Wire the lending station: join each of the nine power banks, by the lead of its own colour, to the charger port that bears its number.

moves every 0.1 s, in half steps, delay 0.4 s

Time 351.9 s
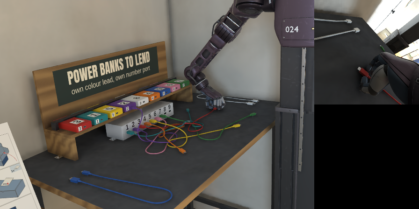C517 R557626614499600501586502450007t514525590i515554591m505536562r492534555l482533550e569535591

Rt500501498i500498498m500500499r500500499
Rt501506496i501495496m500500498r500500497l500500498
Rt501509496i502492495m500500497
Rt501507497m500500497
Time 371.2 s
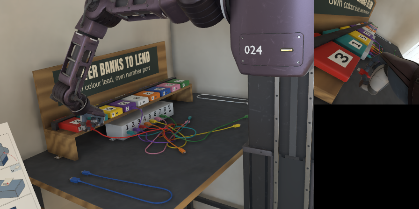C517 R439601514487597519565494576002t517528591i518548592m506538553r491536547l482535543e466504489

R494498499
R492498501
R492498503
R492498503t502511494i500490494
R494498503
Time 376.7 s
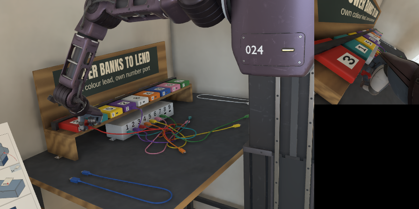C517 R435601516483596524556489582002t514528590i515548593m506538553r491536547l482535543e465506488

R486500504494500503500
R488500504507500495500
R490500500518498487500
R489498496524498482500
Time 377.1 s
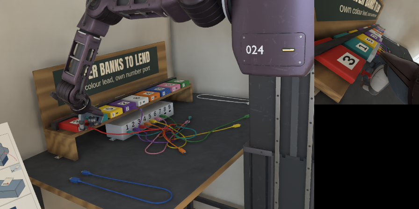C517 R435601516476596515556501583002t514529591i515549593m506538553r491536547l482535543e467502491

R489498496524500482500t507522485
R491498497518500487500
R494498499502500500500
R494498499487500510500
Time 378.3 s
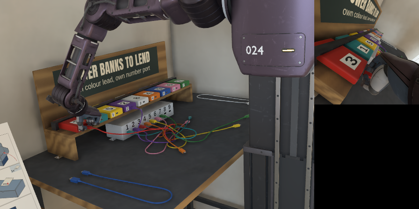C517 R434601517483596524556490582001t514530590i515549593m506538553r491536547l482535543e465507488

R498498502t505514492i504483488
Rt505513493i504484489
R498498500t504513494i503486490
Rt504512494
Rt504512495i503487491
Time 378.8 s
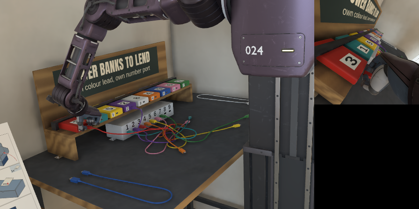C517 R434601517483596523556490582001t514529590i515548592m506538553r491536547l482535543e465506488

Rt503509497i502490494
Rt501503499i501496498
Rt500499500i500501500
Rt500497500i499503500
Rt500495501i499505500
Rt501495500i499506499m500499504r500500501l500499503
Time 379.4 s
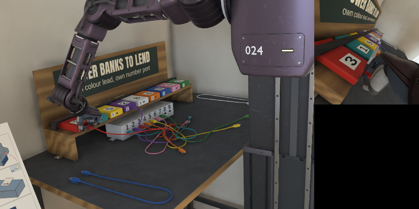C517 R434601517483596523556490582002t514529590i516548593m506538553r491536547l482535543e465506488

Rt500497500i499504499m500498506r500498505
Rt500500499m500498506r500499504l501498505
Rt500501500m500500505l500500503
Ri500499500m500500504r500500502l500500502
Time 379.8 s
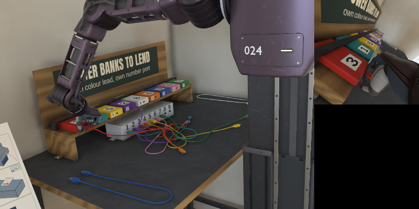C517 R433601518483596524556490582008t514524591i515553593m506538553r491536547l482535543e465506488

R504500497l500500501
R503500495r500500502l500500501
hold
R505498495r500500502l501500501
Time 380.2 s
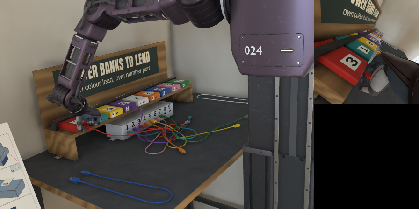C517 R434601518483596524556490582009t514524590i514555592m506536561r491535552l481534548e465506488

R509498493
R512498488
R516498483l500500501
R518498483r500499501
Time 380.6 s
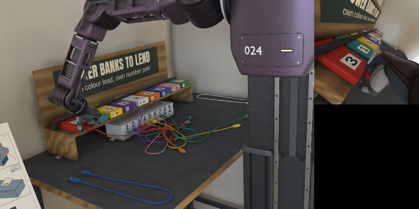C517 R434601517483596524556490582008t514524591i515554592m506536562r491535554l481534549e465506488

R518498485l500499501
R511498490
hold
hold
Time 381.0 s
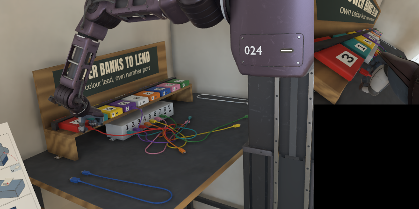C517 R437601515483596524556490582008t514524591i515554592m506536562r491534555l482533550e466505489

R502502500t500505500i500495500
R504504501
R505506503i501495500
R505504505i501495500
R505504505i500495500
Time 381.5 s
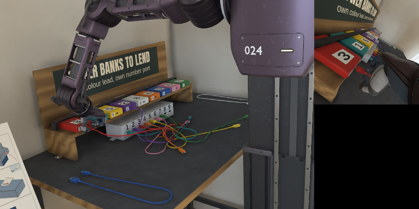C517 R438601514483596524556490582008t514524591i515554592m506536562r491534556l482533550e466505489

R505504505t500502500i500495500
Rt500503500i500495499
Rt500501500
Rt501502498i501497498
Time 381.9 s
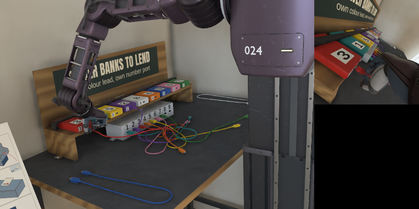C517 R439602515483596523556490582000t514529591i516548592m506536562r491534556l482532550e466505489

Rt501505497i501495497m500500498r500500498l501500498
Rt501508496i501493496m500500497
Rr500500497
Rt501507497i501494497m500500497l501500498
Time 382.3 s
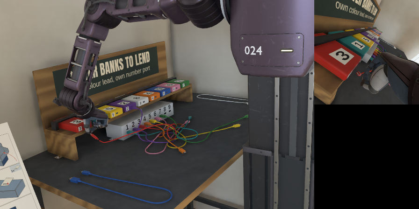C517 R439603516483596524556490582000t514531591i516543592m506536562r491534556l482532550e466505489

Rt501507497m500500497r500500498l501500498
Rt501505498i499497498r500500498
Rt501502499i500499499m500500497r500500498l500500498
Rm500501498r500500498
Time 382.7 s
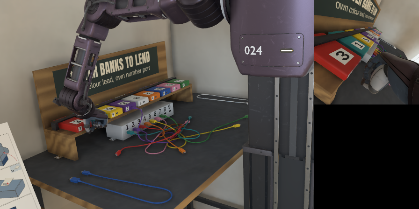C517 R439603515483596524556490582000t515533590i519540590m506536559r491533553l482533548e466505489

Ri500500499m500501499
R499498496t500498500i500503500m500500502r500501501l500500501
R499496496t500494500i499509501m500500503r500500502l500500503
R499496496t500491501i499512501m500500503r500501504
Rm499500505
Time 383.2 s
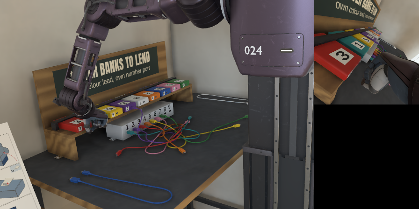C517 R439603516483596524556490582000t514533590i516542591m506537555r492533550l482533546e466505489

R501498496r500501503l500500502
Rt500499500i499501500m500500504r500500502
R503496495
R503494493
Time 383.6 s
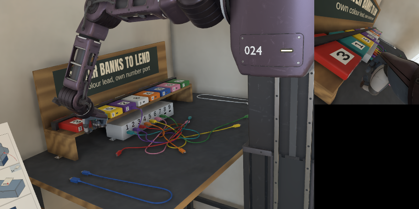C517 R439603515483596524556490582007t514525590i515553592m506537559r492534554l482533548e466505489

R499492492
R495492491
R497494492
hold
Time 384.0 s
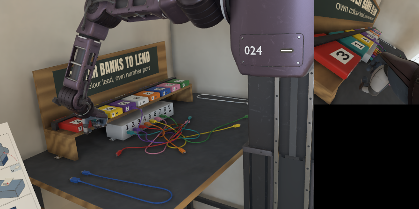C517 R439602515483596524556490582008t514524590i515554592m506537562r492534556l482533550e466505489

hold
R512496488t500498500i500502500
R525494478
R531494475t500499500
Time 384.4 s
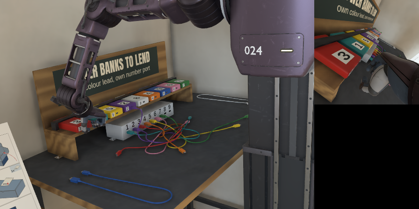C517 R438601514483596524556490582008t514525590i515554592m506537563r492534556l482533550e466504489

R527494480
R516496487
hold
R502500498
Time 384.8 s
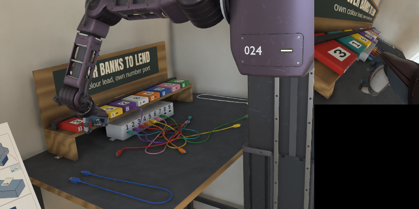C517 R442600510483596524556490582010t514523590i515556592m506537563r492534556l482533550e467503490

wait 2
B493501504
B482502511
B469503519
B458504525
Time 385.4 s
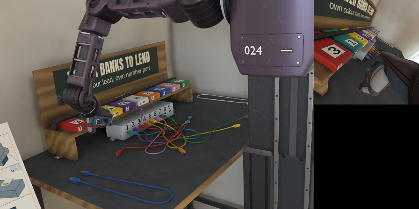C517 R444600509483596524556490582010t514523590i515556592m506537563r492534556l482533550e467502490

B450506530
B444506533
B442506535
B443505535
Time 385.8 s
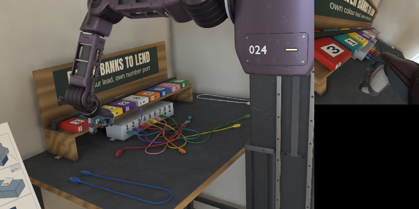C517 R447600510482596523552489584010t514523590i515556592m506537563r492534556l482533550e472502494

B447505533
B454504528
B463504522
B475503515
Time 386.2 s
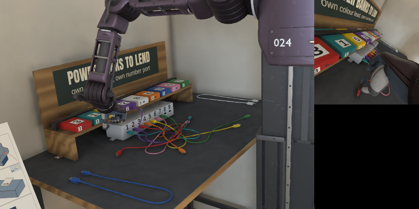C517 R456600517480596521544490589010t514523590i515556592m506537563r492534556l482533550e482502502

B487502508
hold
B500500501
B499500501
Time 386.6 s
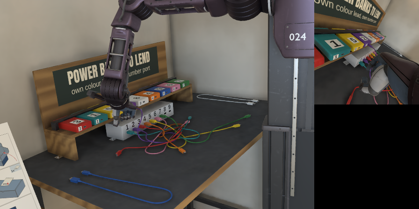C517 R462600522478596519537490593010t514523590i515556592m506537563r492534556l482533550e488502509

B497500502
B495501502
B495501503
B494501503
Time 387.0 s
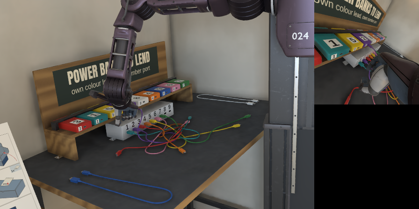C517 R462600521478596519536490593010t514523590i515556592m506537563r492534556l482533550e489502509

B494501504
B493501504
B492501505
B491501505
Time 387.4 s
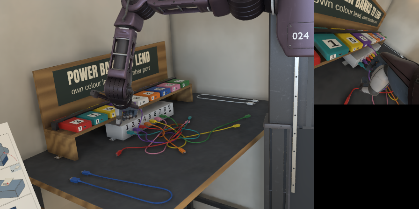C517 R463600523478596519535490593010t514523590i515556592m506537563r492534556l482533550e490502510

B491501505
B491501506
B491501506
B490501506
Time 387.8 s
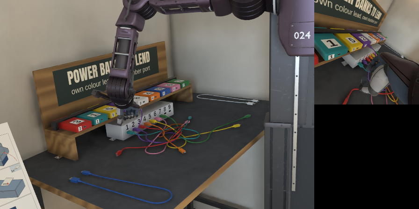C517 R464600523478596519534490594010t514523590i515556592m506537563r492534556l482533550e491502511

B489501506
B489501507
B490501507
B490502506
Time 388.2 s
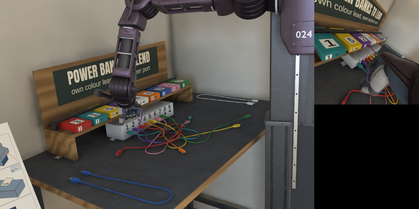C517 R465600525477596518532490594010t514523590i515556592m506537563r492534556l482533550e492502513

B489502506
B489501507
B490501507
B490501506
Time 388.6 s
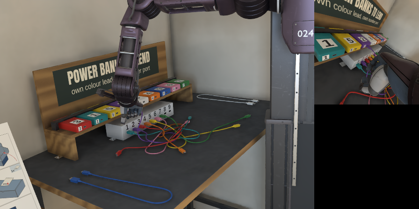C517 R467600526477596518530490595010t514523590i515556592m506537563r492534556l482533550e494502515

B490501505
B491501505
B492501505
B492501505
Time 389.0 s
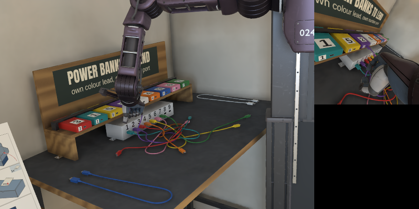C517 R468600527477596517528490595010t514523590i515556592m506537563r492534556l482533550e495502517

B493501505
B493501504
B494501503
B495501503
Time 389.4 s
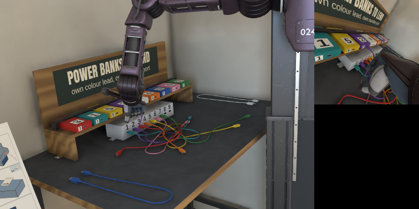C517 R469600529476596517527490596010t514523590i515556592m506537563r492534556l482533550e497502518

B496501503
B497500502
B497500501
hold
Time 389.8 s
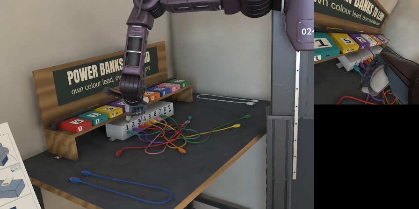C517 R470600530476596517526490596010t514523590i515556592m506537563r492534556l482533550e497502519

hold
hold
hold
hold
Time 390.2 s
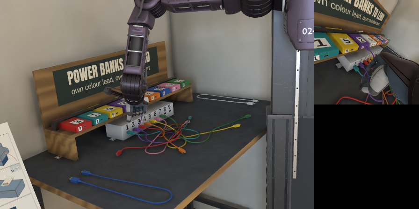C517 R470600530476596517525490596010t514523590i515556592m506537563r492534556l482533550e498502520

hold
hold
hold
hold
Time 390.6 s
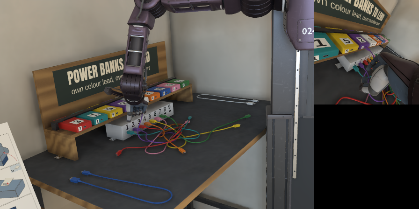C517 R470600530476596517525490596010t514523590i515556592m506537563r492534556l482533550e498502520

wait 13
R502498498
R502496498e503504506
Re506506513
Re509508517
Re509510517
Re509514517
Re510512515
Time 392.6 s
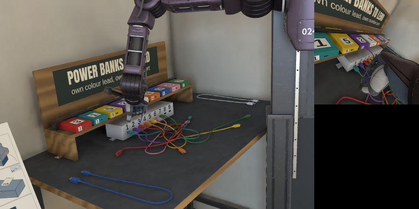C517 R470600530476596517525490596010t514523590i515556592m506537563r492534556l482533550e498503521

R502500500e508514513
Re508512513
Re505510507
R502500498
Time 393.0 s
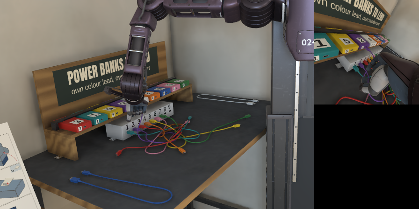C517 R470600530476596516525490596010t514523590i515556592m506537563r492534556l482533550e500505525

R502500498
hold
hold
hold
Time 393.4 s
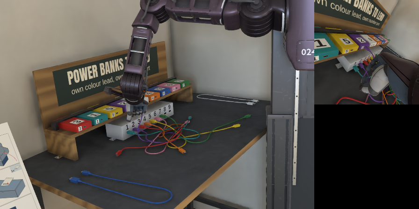C517 R470600530476596516525490596010t514523590i515556592m506537563r492534556l482533550e502507527

R500498498500494500500
R499496496500488498500
R497494492497480496500e501488496
R495492491497472494500e504482497
R495490491497466494500
